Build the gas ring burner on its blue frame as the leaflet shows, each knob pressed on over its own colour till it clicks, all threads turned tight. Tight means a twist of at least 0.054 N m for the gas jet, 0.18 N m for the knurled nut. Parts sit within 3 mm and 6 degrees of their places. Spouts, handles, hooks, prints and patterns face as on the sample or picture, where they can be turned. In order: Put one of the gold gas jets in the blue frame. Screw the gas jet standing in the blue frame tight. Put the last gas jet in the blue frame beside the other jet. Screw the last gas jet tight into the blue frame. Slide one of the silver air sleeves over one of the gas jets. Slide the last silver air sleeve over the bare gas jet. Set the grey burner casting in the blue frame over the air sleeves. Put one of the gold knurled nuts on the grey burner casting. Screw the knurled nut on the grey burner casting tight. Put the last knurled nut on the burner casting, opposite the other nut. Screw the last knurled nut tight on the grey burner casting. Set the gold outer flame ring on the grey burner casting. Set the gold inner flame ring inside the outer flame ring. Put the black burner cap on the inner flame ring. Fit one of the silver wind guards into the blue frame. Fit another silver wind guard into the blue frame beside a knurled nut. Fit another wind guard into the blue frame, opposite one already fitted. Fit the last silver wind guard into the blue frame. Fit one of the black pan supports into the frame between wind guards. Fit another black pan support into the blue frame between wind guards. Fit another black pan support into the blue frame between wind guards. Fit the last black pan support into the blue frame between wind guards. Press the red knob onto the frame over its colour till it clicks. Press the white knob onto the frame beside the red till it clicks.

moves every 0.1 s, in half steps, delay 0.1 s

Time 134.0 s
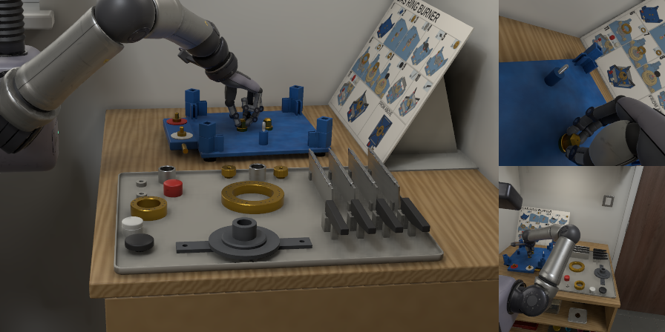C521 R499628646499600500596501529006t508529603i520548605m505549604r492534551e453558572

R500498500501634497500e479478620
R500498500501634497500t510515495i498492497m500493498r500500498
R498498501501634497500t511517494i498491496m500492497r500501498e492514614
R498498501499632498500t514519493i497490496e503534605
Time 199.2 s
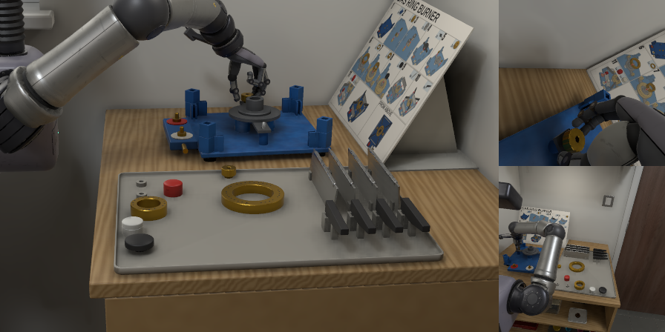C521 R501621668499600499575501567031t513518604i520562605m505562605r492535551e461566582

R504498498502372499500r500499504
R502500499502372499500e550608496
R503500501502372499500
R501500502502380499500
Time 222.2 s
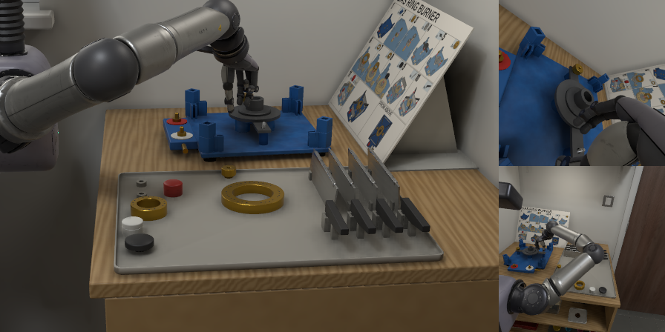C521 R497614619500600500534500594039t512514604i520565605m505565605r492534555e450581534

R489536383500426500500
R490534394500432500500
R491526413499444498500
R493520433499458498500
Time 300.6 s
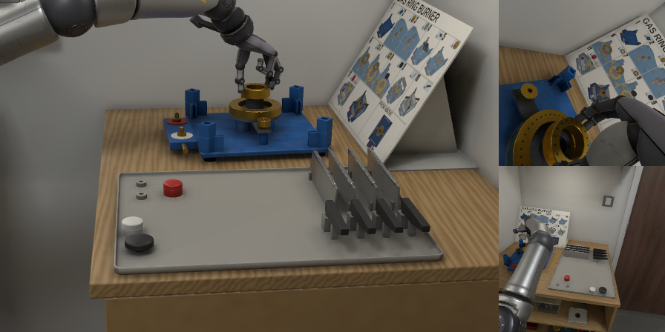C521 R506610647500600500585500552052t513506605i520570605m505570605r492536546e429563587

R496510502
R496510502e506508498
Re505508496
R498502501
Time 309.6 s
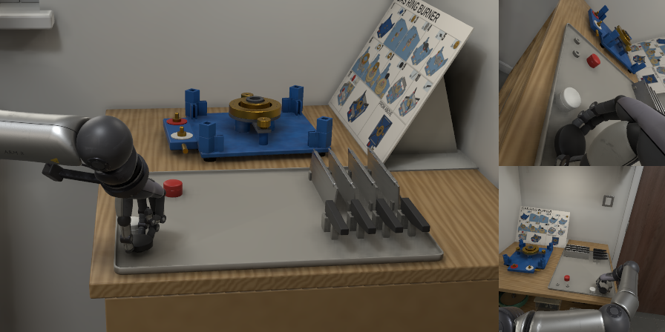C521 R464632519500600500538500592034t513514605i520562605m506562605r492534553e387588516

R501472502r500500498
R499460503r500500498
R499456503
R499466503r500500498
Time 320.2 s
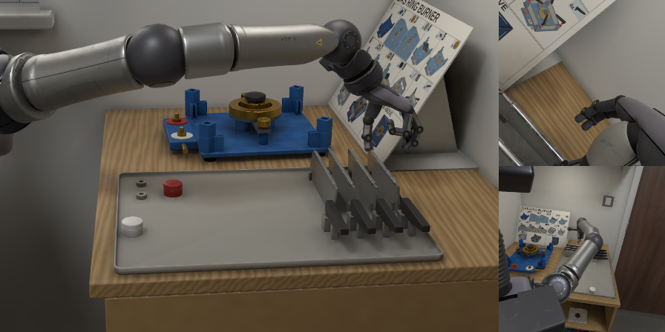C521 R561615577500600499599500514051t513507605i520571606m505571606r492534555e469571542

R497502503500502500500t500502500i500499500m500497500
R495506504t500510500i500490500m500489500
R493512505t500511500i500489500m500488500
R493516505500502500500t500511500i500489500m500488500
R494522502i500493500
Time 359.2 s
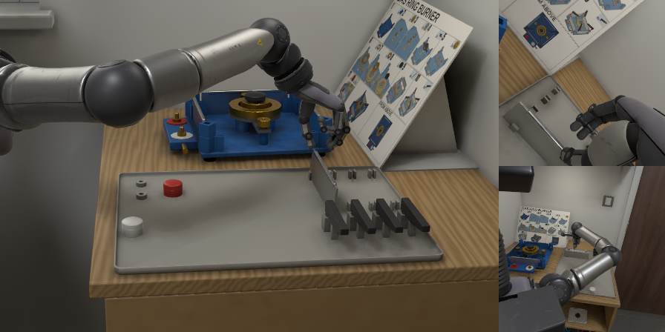C521 R533615578500600500599500513020t512523604i520556605m505556605r492534555e459578520

R502522504
R503536503
R501542502
R501540502
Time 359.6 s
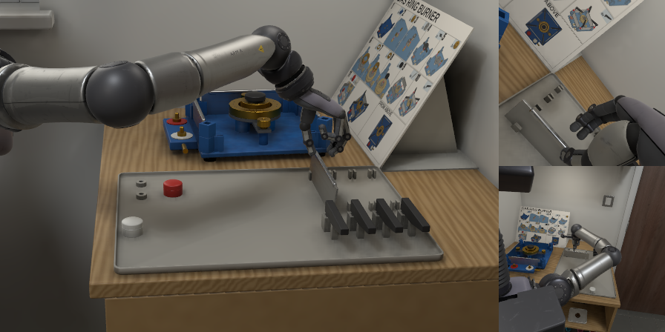C521 R534620578500600500599500513019t512523604i520555605m505556605r492534555e459579520

R498530501
R498518501
hold
hold
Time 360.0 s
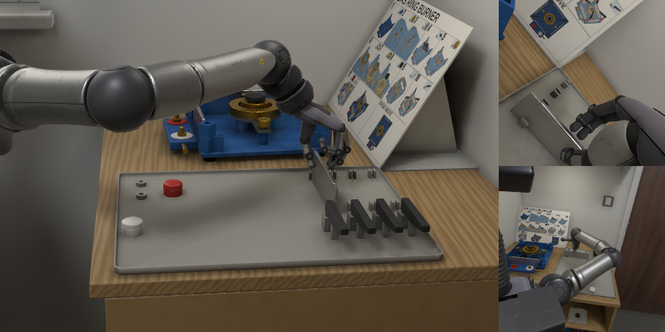C521 R534624578500600500599500513019t512523604i520555605m505556605r492534555e459580520

hold
Rt500504500i500496500m500496500
R499500503t500505500i500495500m500495500
Rt500505500i500494500m500495500
Rt500505500i500494500m500495500
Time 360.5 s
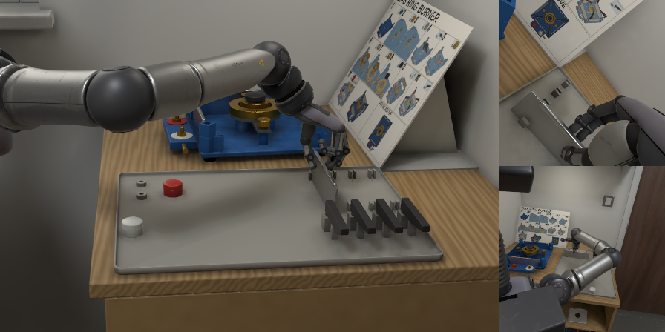C521 R534624578500600500599500513013t512526604i520552606m505552605r492534555e459580520

Rt500504500i500494500m500495500
Rt500504500i500494500m500495500
Rt501500500i500499500m500495500
Rt501503499i499497499m500499499
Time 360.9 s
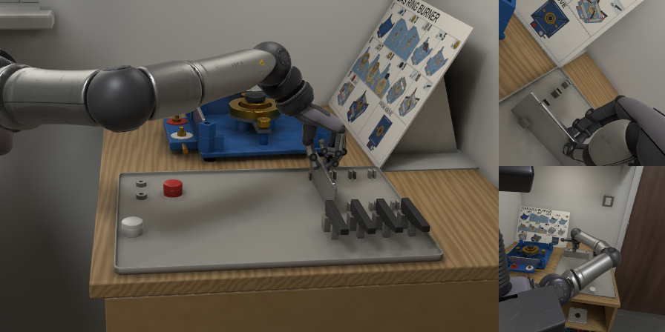C521 R534624579500600500599500513004t512529605i521546606m505547606r492534555e459580520

R498500501t501509497i499495498m500498498r500500499
Rt501514495i499494497m500497497r500500497
Rt501514495i498493497m500495497
Rr500500498
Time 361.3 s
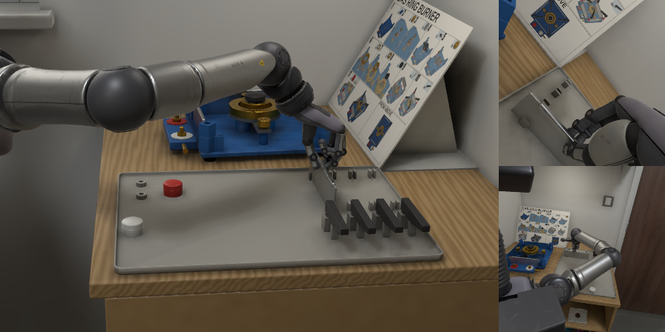C521 R534624579500600500599500513003t513531604i521546606m506546605r492534554e459580520

R498490501m499495498r500500498
R498476501t501512496r500500498
R498454501
R497434503r500500498
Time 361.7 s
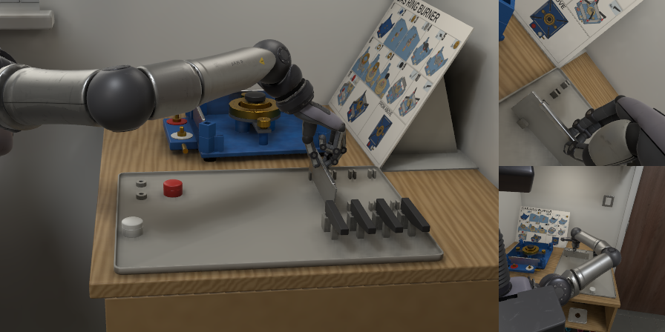C521 R534621578500600500599500513002t512531604i520546606m505546605r492534551e459580520

R494426511500508500500
R490432522500522500500
R481444538500540500500r500501498
R474456557500556500500
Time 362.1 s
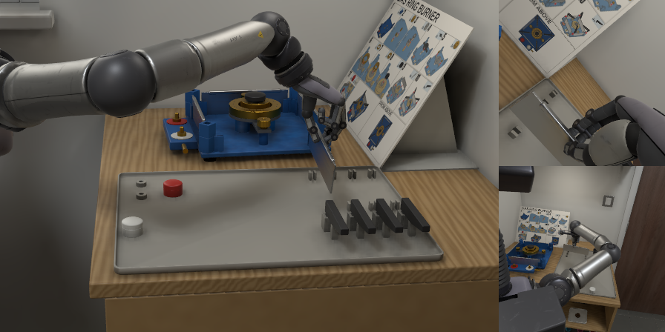C521 R533612580500600500600500506002t512531604i520545606m505546605r492534549e459575522

R469464570500570500500e520426583
R466470578500578500500
R463472581500582500500r500501499
R463470581499582498500
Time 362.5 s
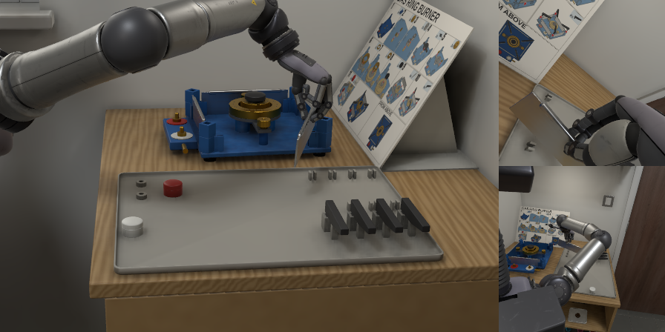C521 R528605593499600500592501461002t512531604i520545606m505546605r492535548e463560539

R463468581499584498500
R463468581499584498500e506470637
R463472581500584500500e499480642
R462474579500582500500e486484647
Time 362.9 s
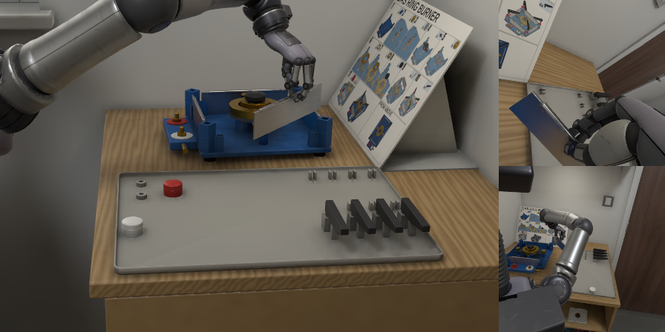C521 R522600607500600500563500423002t512531604i520545606m505546605r492536547e465553562

R462484575500576500500e476490643
R467502566500566500500e473502626
R474518552500550500500e481514597
R484532533500534500500e490518563
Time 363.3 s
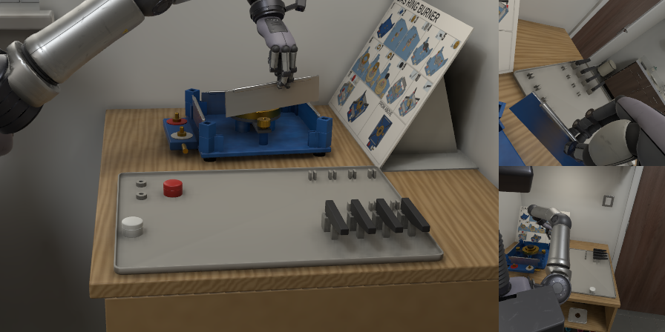C521 R517600618499600500528500404002t512531604i520545606m505546605r492536547e461553584

R490530517
R494520507499508498500
hold
hold
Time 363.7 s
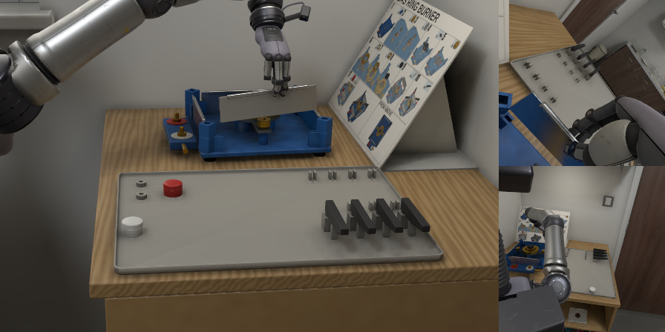C521 R516604620500600499520500402002t512531604i520545606m505546605r492536547e461555588

R496496500500500500500
hold
R498498501
R498502501490506507500
R499510503481510512500e497540555
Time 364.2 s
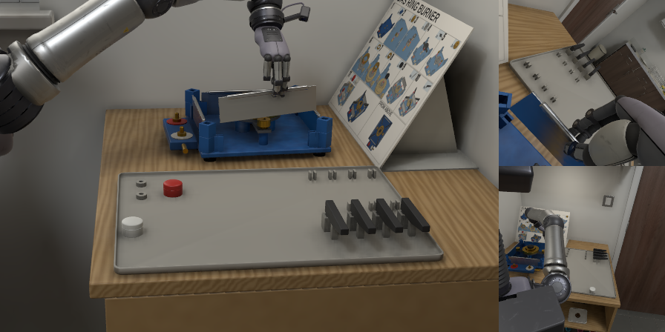C521 R516604620500600499519499402002t512531604i520545606m505546605r492536547e461555589

R497520503483510512500e497538555
R498528505490506507500e495524539
R496532502e498512516
R497528499e501506506
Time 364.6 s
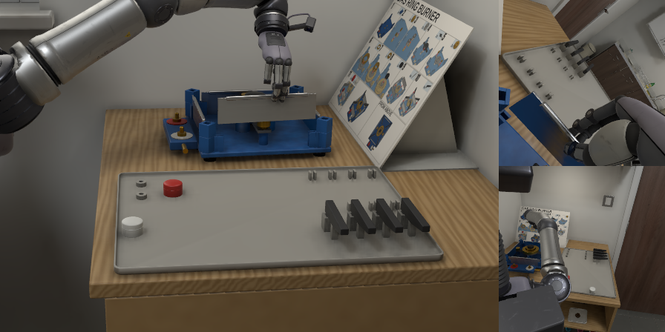C521 R516608621493599491515492401002t512531604i520545606m505546605r492536547e460560596

R497520499
hold
hold
hold
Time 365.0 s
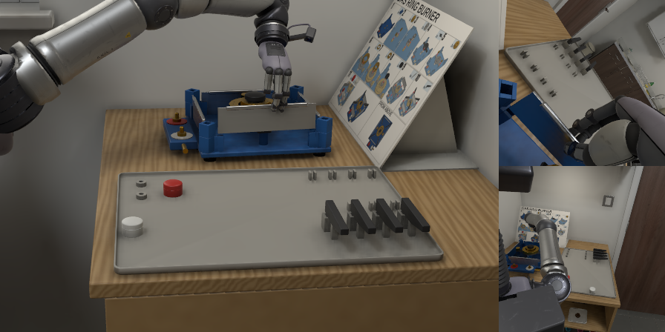C521 R516612620493599491515492401002t512531604i520545606m505546605r492536547e460561596

hold
hold
hold
R495496498
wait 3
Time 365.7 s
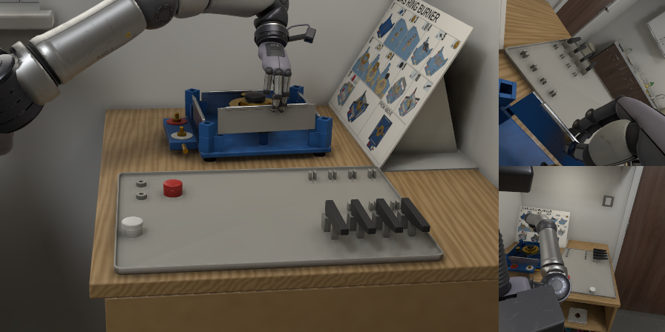C521 R516612620493599491515492401002t512531604i520545606m505546605r492536547e460560596

hold
R499500503
R497502503498498501500
R497504503
R496504502
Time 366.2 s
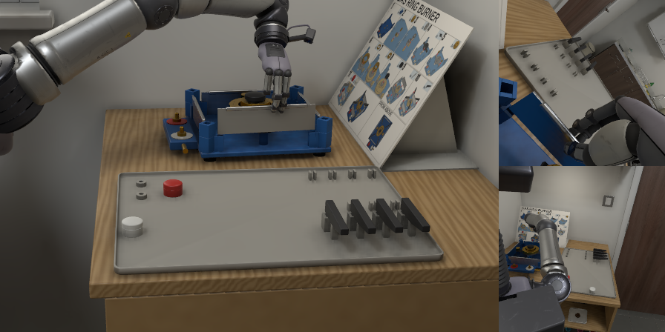C521 R516612620493599490515492402002t512531604i520545606m505546605r492536547e460561596

R498508501499500498500
R497510499
hold
hold
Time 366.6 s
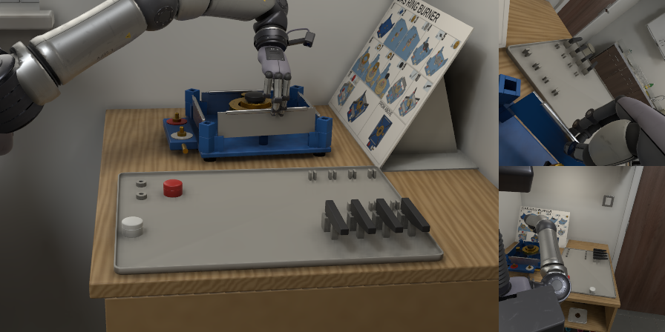C521 R516614620494599490515491402002t512531604i520545606m505546605r492536547e460562597

hold
hold
R498508501
R498520501502500499500
R496530502
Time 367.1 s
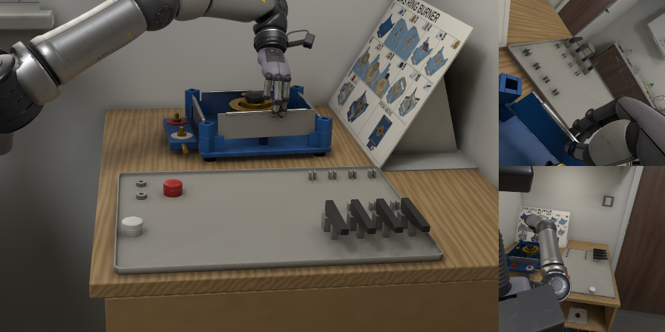C521 R516616620494599490515491402002t512531604i520545606m505546605r492536547e461562597

R496530502
R496524502i499494498m500494497
R497516499
hold
